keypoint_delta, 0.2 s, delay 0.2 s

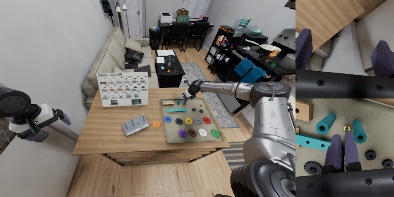R 324 637 546, -11 97 23, 90 0 45, 7. L -378 376 161, 0 100 0, -77 0 -64, 94. Base. Head -40 50. Camera 751, 0 77 64, 100 0 0

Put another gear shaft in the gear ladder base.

R532500459505500503493500497 L500500500 E500500
